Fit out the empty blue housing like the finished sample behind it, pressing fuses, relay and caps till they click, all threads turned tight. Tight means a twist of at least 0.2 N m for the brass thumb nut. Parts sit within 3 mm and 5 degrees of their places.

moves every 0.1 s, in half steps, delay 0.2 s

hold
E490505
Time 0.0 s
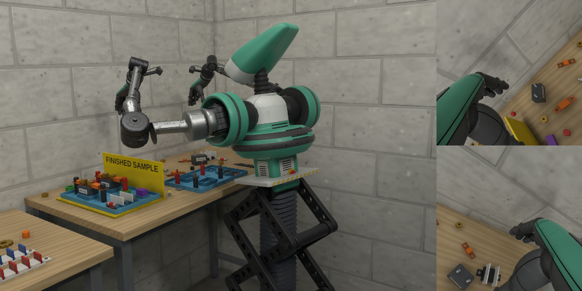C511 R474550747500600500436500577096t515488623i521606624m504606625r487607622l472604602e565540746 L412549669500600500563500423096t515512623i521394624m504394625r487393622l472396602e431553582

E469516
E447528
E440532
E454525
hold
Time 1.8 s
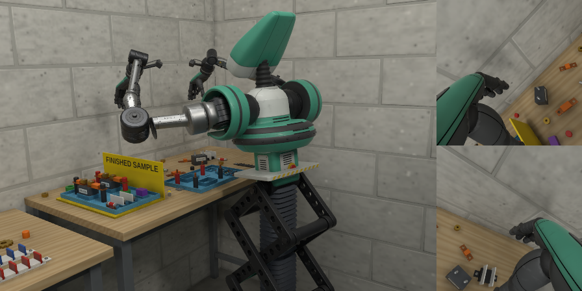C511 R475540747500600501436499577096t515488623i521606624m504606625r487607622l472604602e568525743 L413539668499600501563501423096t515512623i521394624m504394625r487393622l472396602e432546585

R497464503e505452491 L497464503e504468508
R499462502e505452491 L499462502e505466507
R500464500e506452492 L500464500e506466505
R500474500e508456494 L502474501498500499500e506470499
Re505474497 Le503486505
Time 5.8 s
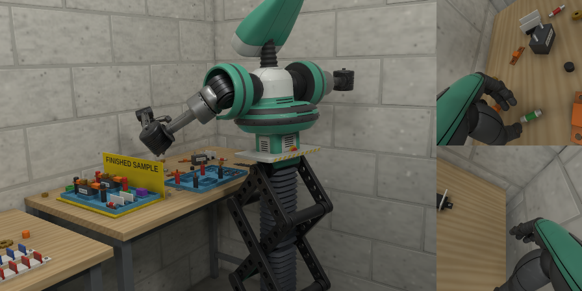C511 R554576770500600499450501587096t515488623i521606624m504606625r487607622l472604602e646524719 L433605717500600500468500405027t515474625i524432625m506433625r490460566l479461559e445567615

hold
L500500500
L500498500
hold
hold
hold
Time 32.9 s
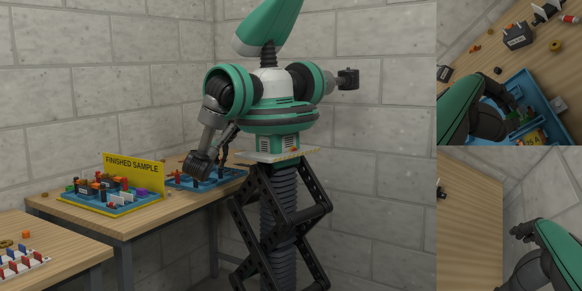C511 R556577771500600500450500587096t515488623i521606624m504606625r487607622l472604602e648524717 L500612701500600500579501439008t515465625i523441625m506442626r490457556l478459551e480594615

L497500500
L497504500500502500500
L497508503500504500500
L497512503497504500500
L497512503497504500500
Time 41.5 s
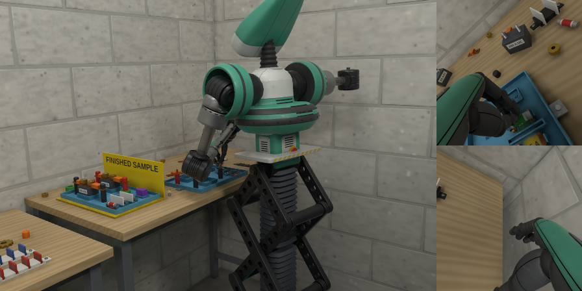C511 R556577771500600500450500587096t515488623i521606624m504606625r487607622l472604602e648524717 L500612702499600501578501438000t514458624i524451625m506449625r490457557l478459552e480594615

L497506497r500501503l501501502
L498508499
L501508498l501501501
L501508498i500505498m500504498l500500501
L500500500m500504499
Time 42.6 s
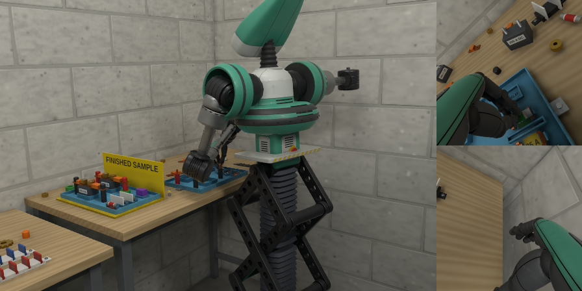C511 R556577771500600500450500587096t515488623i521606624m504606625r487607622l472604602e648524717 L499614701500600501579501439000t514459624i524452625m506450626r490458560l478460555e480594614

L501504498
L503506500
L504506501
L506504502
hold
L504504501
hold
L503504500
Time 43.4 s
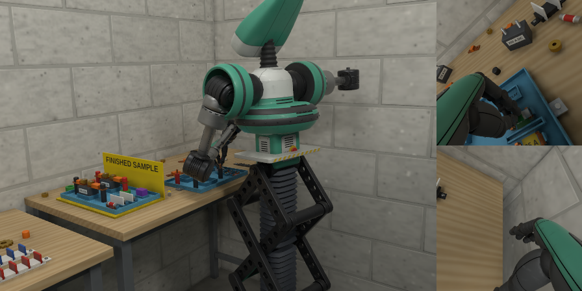C511 R556577771500600500450500587096t515488623i521606624m504606625r487607622l472604602e648524717 L500614702500600501579501439000t514459624i524452625m506449626r490458560l478460555e481594615

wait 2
L503500500t501500500i500499500m500499499r500501502l501500501
L503496500497500500500t501507500i500491501m500492499r500500502l500500502
L503498500493500505500t501511501i500485501m500487500r500499503l500500503
L500498500488500508500t500511500i500486500r500500503
L500500500485500511500i499491500l500500502
L500502500487500510500t500503500m500498500
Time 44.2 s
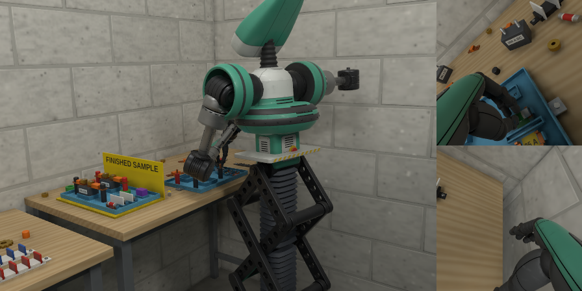C511 R556577771500600500450500587096t515488623i521606624m504606625r487607622l472604602e648524717 L500614701496600496579500439014t515468624i524439625m506438625r490458563l478460557e482594617

L501502498492500506500r500501501
Lr500501501l501501501
Lr500501501
Lr500500501
hold
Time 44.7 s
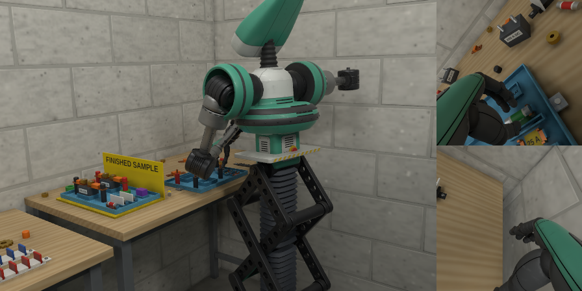C511 R556577771500600500450500587096t515488623i521606624m504606625r487607622l472604602e648524717 L500614701491599489579500439020t515471624i523436625m506436625r490460566l479461559e482593620

hold
L500502500
L500504500
L500508500
L499510502
L499510502
L497508500
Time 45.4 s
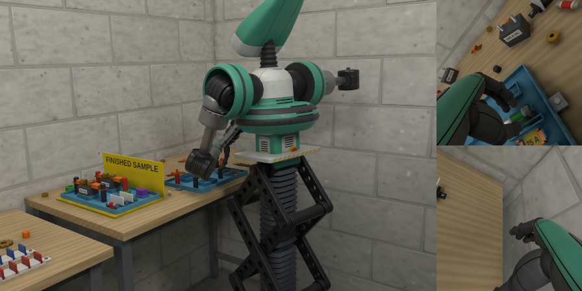C511 R556577771500600500450500587096t515488623i521606624m504606625r487607622l472604602e648524717 L500615701491599489579500439020t515471624i523436625m506436625r490460566l479461559e483593620

L498506499
hold
hold
L500500500
hold
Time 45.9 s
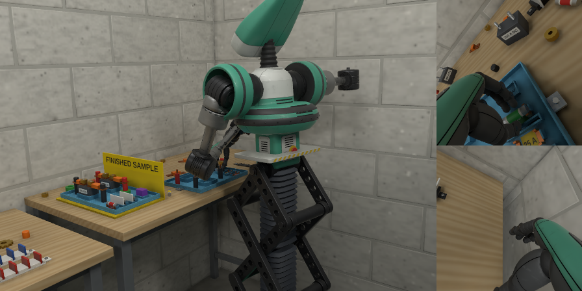C511 R556577771500600500450500587096t515488623i521606624m504606625r487607622l472604602e648524717 L500617701491599490579500439020t515471624i524436625m506436625r490460566l479461559e483594619

Lt500495500i500505500m500505500
L500500500
Lt500497500i500505500m500506500
Lt500500499i500505500m500506500
Li500505500m500501500
Lt500495499i500501499m500502499
Lt501489498i499502499m499503498r500500498l500500499
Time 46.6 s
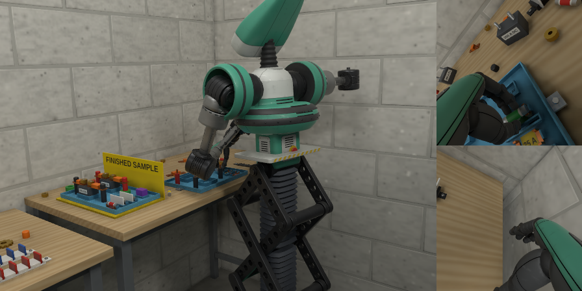C511 R556577771500600500450500587096t515488623i521606624m504606625r487607622l472604602e648524717 L500617701491599490579500439013t515470624i524442626m507442626r490460566l479461559e483594619

Lt501487497i499504498m499505497r500500497l500500497
Lt501490498i499503499m500504498
Lm500504498r500500497l500500497
Ll500499498
Lr500499498
Li500503499
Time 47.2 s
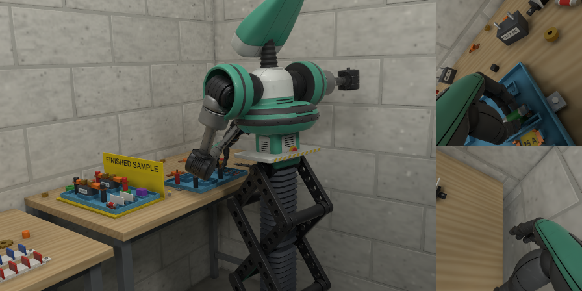C511 R556577771500600500450500587096t515488623i521606624m504606625r487607622l472604602e648524717 L500617701492599489579500439012t515469625i524442625m506442625r490459561l478460555e483594619

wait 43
L500500500
L500498500
L500496500501498498500
L498494499508498494500
L498492499513500490500t501493498i499504499m500505498
L500494497516500490500t500495498m500504499
L498496499512500492500t500496499
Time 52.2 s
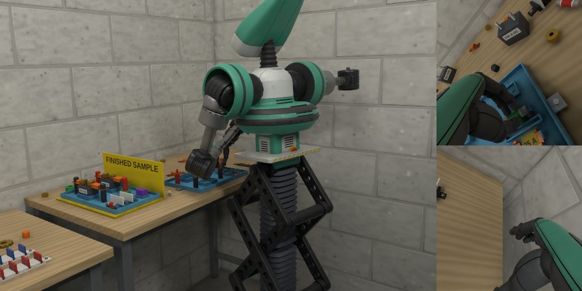C511 R556577771500600500450500587096t515488623i521606624m504606625r487607622l472604602e648524717 L500616701496600494580500440004t515463624i523444625m506444624r490459561l478460555e482594617

hold
L500500500501500498500
L503500500
hold
hold
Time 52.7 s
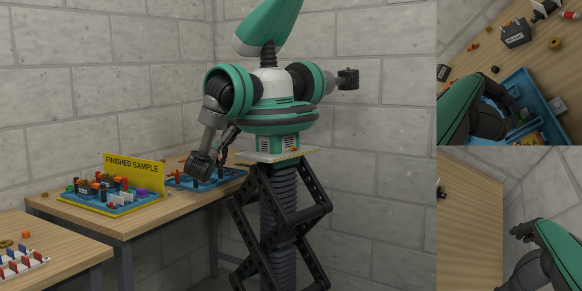C511 R556577771500600500450500587096t515488623i521606624m504606625r487607622l472604602e648524717 L500615701500600500580500440000t515460623i523446624m506445625r490459561l478460555e482594614

hold
L500498500t500501500i500499500m500501499
Lt500505501i501495501m500497500r500500502l500500502
L500496500t500509502i501491501m500492501r500502503l500500503
Lt500510501i501491501m500491501r500502503
L498496496496500505500t500507501r500500502
L496498492490502510500r500500502l500500501
L495498491485502511500
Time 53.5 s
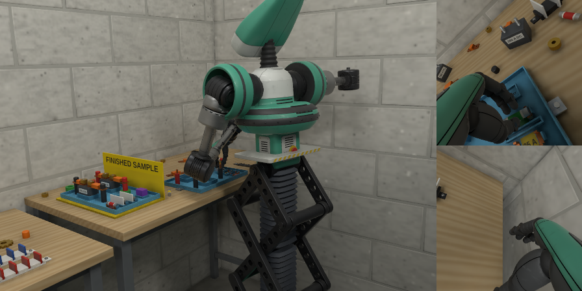C511 R556577771500600500450500587096t515488623i521606624m504606625r487607622l472604602e648524717 L500614701498600499580500440018t515469624i524436625m506437625r490461564l478460558e482594615

L494500492487500510500r500500501l501501502
L495500496492500506500
hold
hold
hold
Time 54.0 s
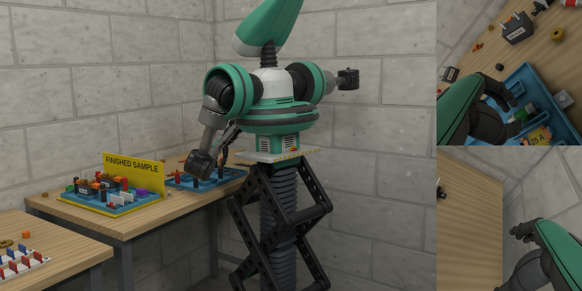C511 R556577771500600500450500587096t515488623i521606624m504606625r487607622l472604602e648524717 L498614699491599490579501439020t515471625i524436626m506436625r491460566l479461560e482594618

L501504498
L501510498
L500512500e496498499
L500510500
L500506500
hold
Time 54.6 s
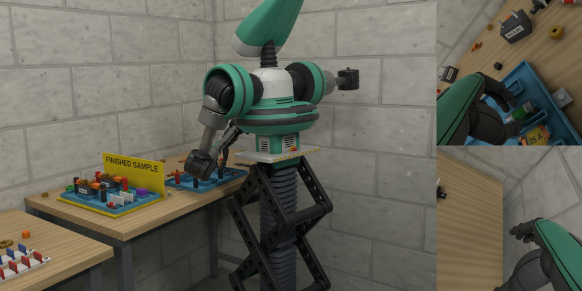C511 R556577771500600500450500587096t515488623i521606624m504606625r487607622l472604602e648524717 L499616699491599490579501439020t515471625i524436626m506436625r491460566l479461560e481594617

hold
L498500499t500498500i500502500m500501500
Lt500494500i500506500m500505500
hold
Lt500499500i500506500m500505500
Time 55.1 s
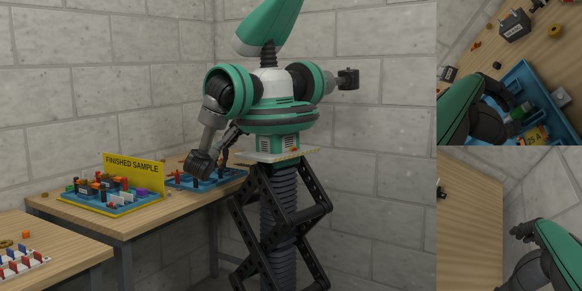C511 R556577771500600500450500587096t515488623i521606624m504606625r487607622l472604602e648524717 L499617699492599490579501439015t515469625i524439626m506439625r491460566l479461560e481594617

Lt500496499i499502500m500501500
Lt500490497i499504498m500503498r499499499l500500499
Lt501483495i498507497m499505497r500500497l500500497
L500500500t502480493i498509496m499508496
Lr500500497l501500497
Li499509497r500500497l501500497
